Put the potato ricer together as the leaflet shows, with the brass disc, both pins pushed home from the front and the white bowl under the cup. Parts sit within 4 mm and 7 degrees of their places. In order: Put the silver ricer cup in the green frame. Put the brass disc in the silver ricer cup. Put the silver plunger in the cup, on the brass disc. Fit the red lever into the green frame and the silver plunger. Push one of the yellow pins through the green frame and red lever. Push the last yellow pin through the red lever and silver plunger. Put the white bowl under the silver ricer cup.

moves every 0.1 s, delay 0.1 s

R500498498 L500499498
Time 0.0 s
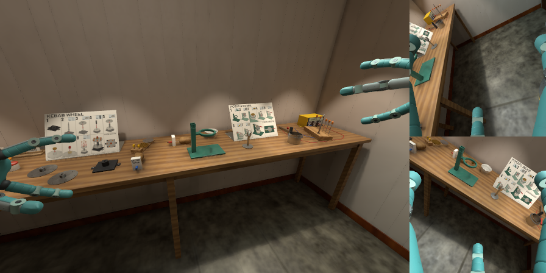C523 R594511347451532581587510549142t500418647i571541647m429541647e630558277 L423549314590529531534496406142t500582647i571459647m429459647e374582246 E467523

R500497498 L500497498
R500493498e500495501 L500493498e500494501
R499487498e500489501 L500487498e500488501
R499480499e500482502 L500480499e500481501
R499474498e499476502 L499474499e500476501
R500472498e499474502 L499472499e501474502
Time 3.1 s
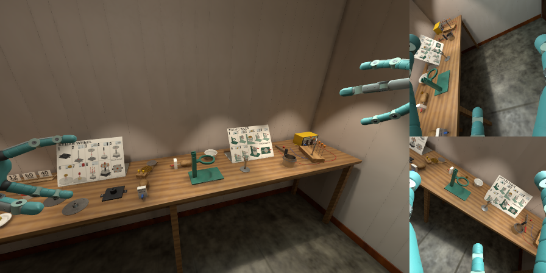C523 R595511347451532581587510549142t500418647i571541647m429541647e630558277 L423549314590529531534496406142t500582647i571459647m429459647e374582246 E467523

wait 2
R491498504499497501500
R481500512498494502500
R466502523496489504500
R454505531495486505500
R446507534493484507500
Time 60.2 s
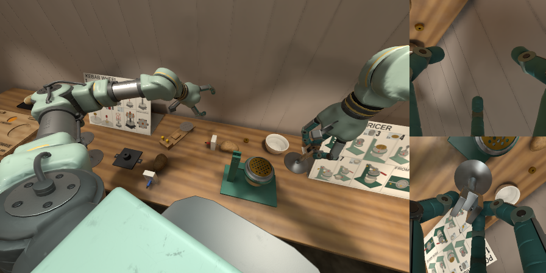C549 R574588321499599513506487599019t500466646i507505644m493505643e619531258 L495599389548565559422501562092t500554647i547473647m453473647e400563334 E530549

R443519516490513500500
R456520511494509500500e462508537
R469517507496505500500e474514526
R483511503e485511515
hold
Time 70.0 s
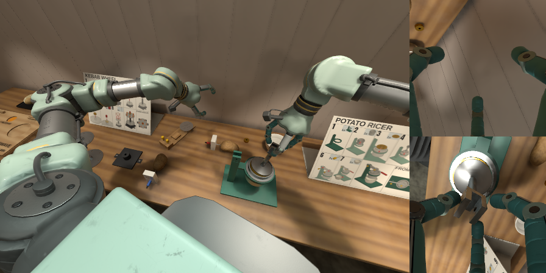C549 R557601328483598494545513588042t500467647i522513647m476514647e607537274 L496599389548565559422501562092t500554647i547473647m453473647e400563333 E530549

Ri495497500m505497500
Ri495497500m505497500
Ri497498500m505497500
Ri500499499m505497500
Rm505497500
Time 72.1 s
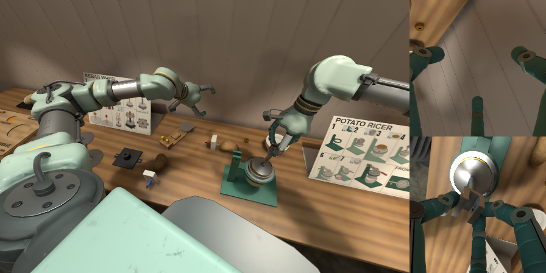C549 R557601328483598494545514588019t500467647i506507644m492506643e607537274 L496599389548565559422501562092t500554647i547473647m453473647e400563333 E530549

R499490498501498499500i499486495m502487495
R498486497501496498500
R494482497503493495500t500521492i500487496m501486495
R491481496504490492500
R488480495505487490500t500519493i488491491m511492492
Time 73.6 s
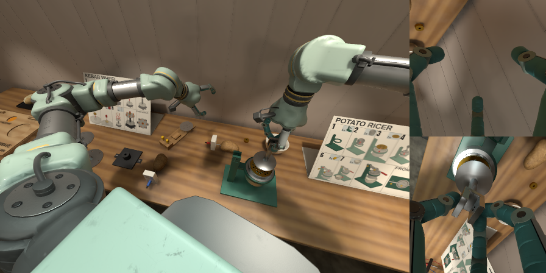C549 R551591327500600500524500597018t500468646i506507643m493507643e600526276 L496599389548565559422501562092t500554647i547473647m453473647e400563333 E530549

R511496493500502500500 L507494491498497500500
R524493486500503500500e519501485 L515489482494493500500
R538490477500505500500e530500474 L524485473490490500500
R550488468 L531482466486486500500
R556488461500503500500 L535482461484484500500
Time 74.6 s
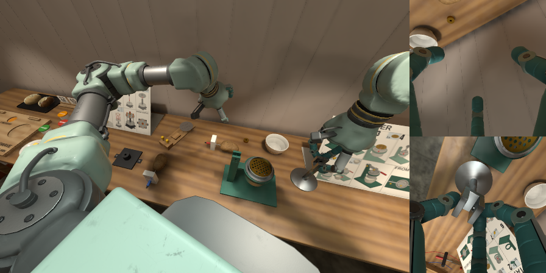C549 R580591306500600500526500597018t500468646i506507643m493507643e623528250 L516591366530583546406518529092t500554647i547473647m453473647e430553349 E530549

Ri489490492m510491493 L540494454482481500500
L541498452482481500500
L541502452482481499500
R499498498 L542508451483482499500
L542514451483482499500e558498497
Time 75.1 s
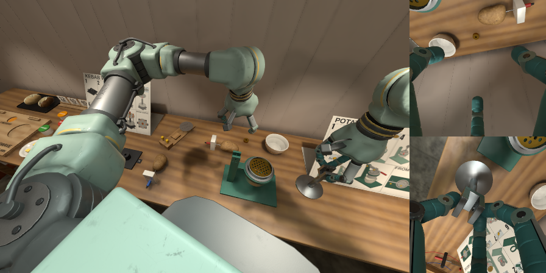C549 R582593304500600500525500597018t500468646i506507643m493507643e625530248 L531591349521592533402522501092t500554647i547473647m453473647e450543351 E530549

R499498498 L540523453483482499500
L537532456482482499500
L533542462483483499500
L527548468485485499500
L519547476488488499500
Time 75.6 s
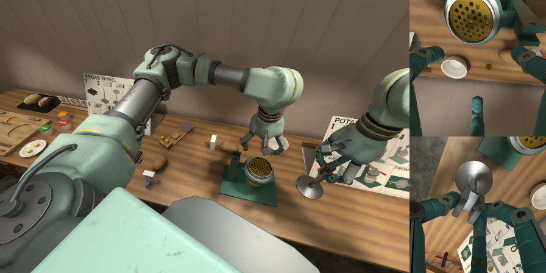C549 R582593304500600500525500597018t500468646i506507643m493507643e625530248 L546603331516598514406519472092t500554647i547473647m453473647e471545350 E530549

L512539484491491499500
L506526490495494499500
L502514495
L500505497499499500500
hold
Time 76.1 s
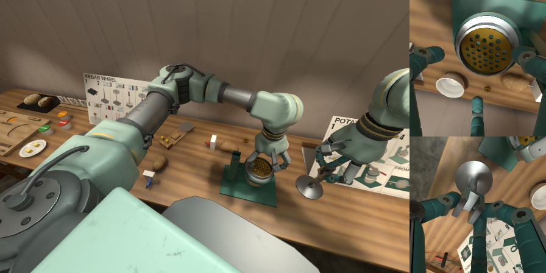C549 R582593304500600500525500597018t500468646i506507643m493507643e625530248 L551616325515599506410517460092t500554647i547473647m453473647e477556348 E530549

hold
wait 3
R498498499 L498498500
R497498500 L497498500
hold
hold
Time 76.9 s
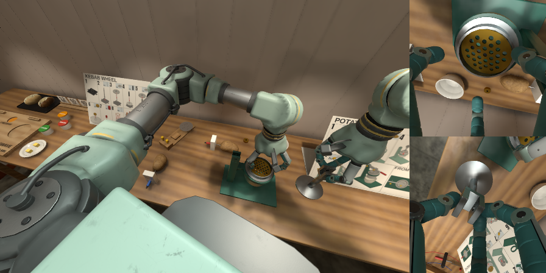C549 R582593304500600500525500597018t500468646i506507643m493507643e625530248 L551616325515599506410516461092t500554647i547473647m453473647e477557348 E530549

hold
R499498499
hold
L499499499
L499502499500499500500
L498505499500497499500
L498509499500496499500
L498510500501495499500e500512499
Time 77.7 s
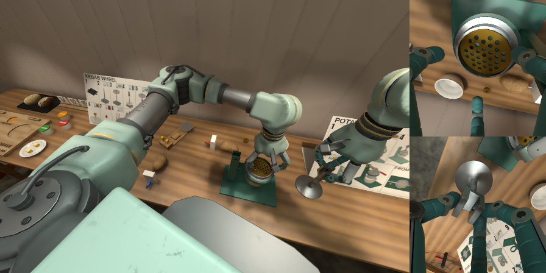C549 R582593304500600500525500597018t500468646i506507643m493507643e625530248 L551618325515599506410516459092t500554647i547473647m453473647e476558348 E530549

L499509501e500512499
L501507501
L502504501500499500500
L503502500
Rt500518494i490489492m511490492 L503501500
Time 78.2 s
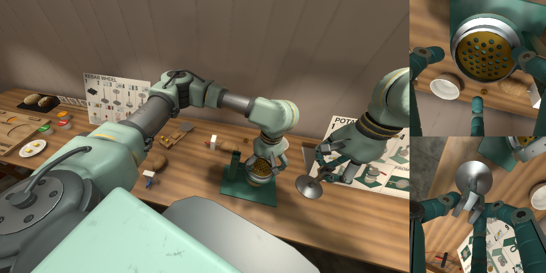C549 R582593304500600500525500597018t500468646i506507643m493507643e625530248 L551621326516599507412517456092t500554647i547473647m453473647e477560348 E530549

L503501501
L504501501
L504502501t500498500
L504502501t500497500
Lt500495500
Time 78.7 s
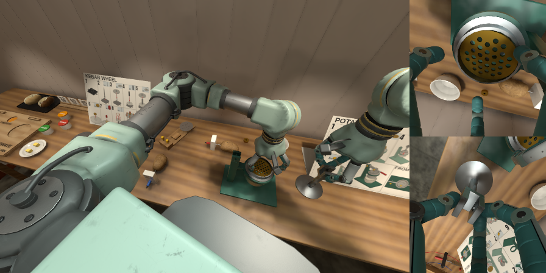C549 R582593304500600500525500597018t500468646i506507643m494507643e625530248 L553621327515599507412516456095t500558646i547473647m453473647e479561347 E530549

hold
L501500500t500494500
Lt500493500
L501500500t500492500
Lt500491500
Lt500490500
L501499500
L501498499t500489500
L501496499t500488500
L502494498
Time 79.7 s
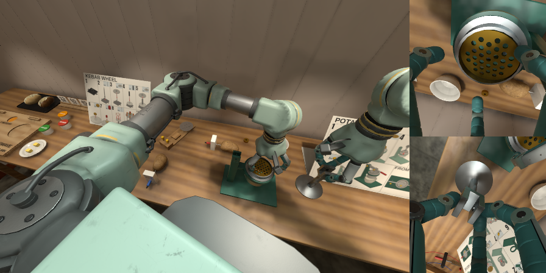C549 R582593304500600500525500597018t500468646i506507643m494507643e625530248 L553622327514599506412516456095t500558646i547473647m453473647e479561347 E530549

L504494498t500487500
L506496498
L507498498t500487500
L507501499t500486500
L507502499t500485500
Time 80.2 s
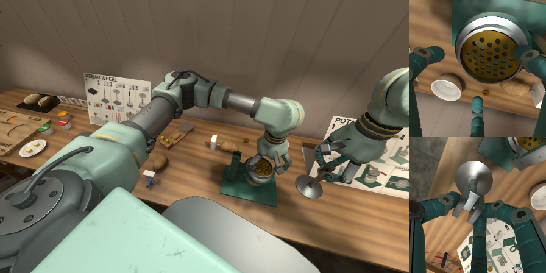C549 R582593304500600500525500597018t500468646i506507643m494507643e626530248 L554621326514599507412516456095t500558647i547473647m453473647e480560347 E530549

L506504499t500483500
L506504499t500482499
L505504499t500481499
L505504500t500480499
Lt500479499
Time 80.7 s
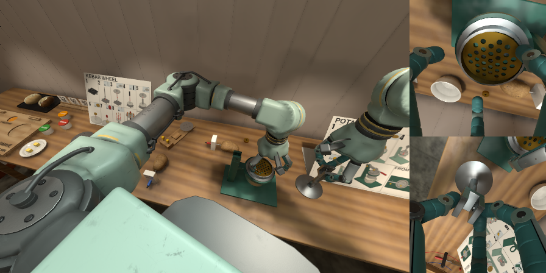C549 R582593304500600500525500597018t500468646i506507643m494507643e626530249 L555622326513599506411514456096t500559646i547473647m453473647e482561347 E530549

Lt500478499
Lt500477498
Lt500476498
Lt500476498
L505502500t500475498
L505499500
L504496500t500474498
L502492500
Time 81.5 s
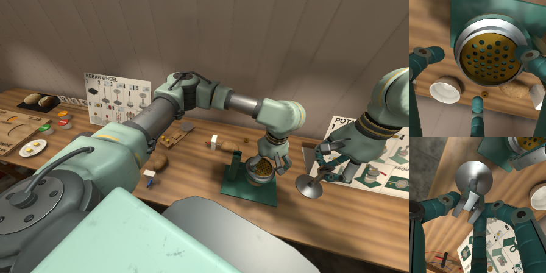C549 R582593304500600500525500597018t500468646i506507643m494507643e626530249 L555622326512599506411514456095t500558646i547473647m453473647e482561347 E530549

L502487500t500474498
L504487500
L507490500t500476497
L508495500
L509500500
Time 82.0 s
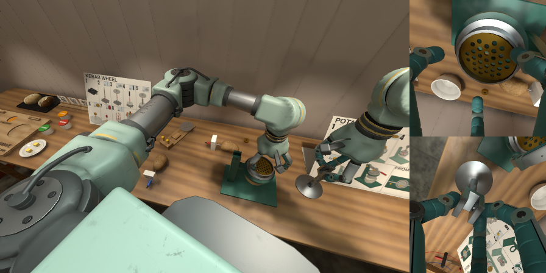C549 R582593304500600500525500597018t500468646i506507643m494507643e626530248 L554619326514599506411515456091t500553647i547473647m453473647e481558347 E530549

L509503501t500478497
L509507501
L509508501
L509508500
L510507501
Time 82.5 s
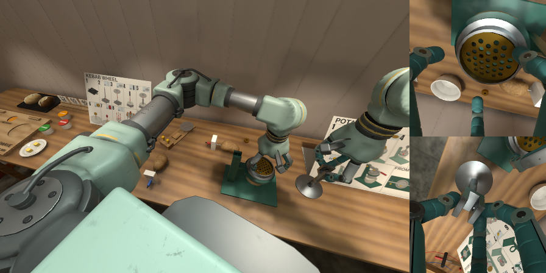C549 R582593304500600500525500597018t500468646i506507643m494507643e626530249 L555621327513599506411514456094t500557647i547473647m453473647e482560347 E530549

L510506501t500474497
L510504501
L509505501t500471497
Lt500470496
Lt500469496
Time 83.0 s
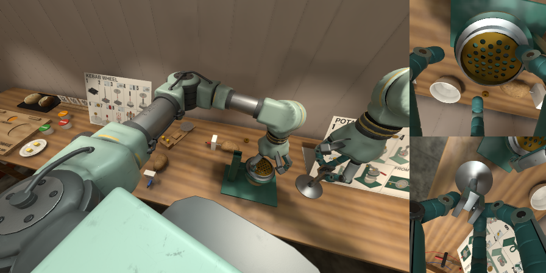C549 R583593304500600500525500597018t500468646i506507643m494507643e626531249 L555622327512599506411513456096t500559646i547473647m453473647e483561347 E530549

L509504501t500468496
hold
Lt500467496
Lt500466496
L509502501t500465496
L509500501t500465495
L509497501t500464495
L509493501
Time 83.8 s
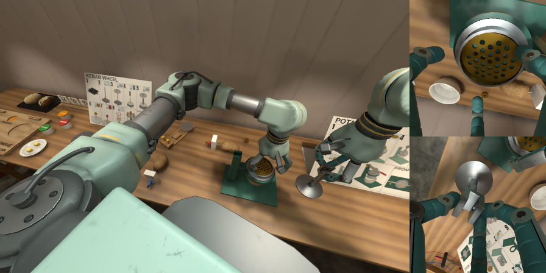C549 R583593305500600500525500597018t500468646i506507643m494507643e627531249 L556622327511599505411512456095t500559646i547473647m453473647e484560347 E530549

L509490501
L509489501
L509491501
L509494501
Lt500465494
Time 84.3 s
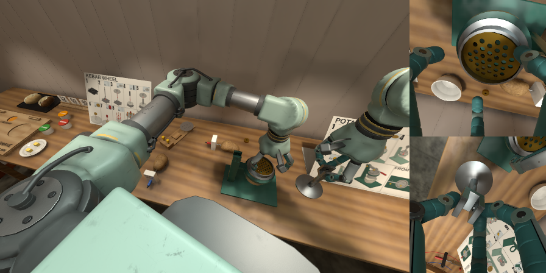C549 R583593304500600500525500597018t500468646i506507643m494507643e626531249 L556620327512599506411514456094t500557646i547473647m453473647e483559347 E530549

hold
Lt500465494
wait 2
L508501501e497510500
L507502501
L506504501
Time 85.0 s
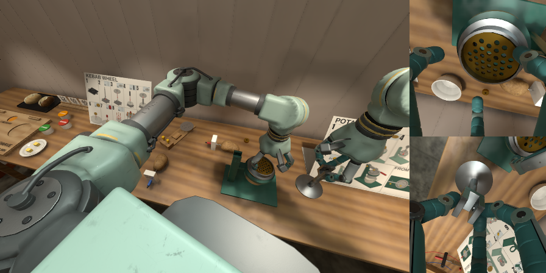C549 R583593304500600500525500597018t500468646i506507643m494507643e626531249 L556619327512599506411513456094t500556646i547473647m453473647e483558347 E530549

L505505502
L503505501
L502504501
L500503501
L500501501
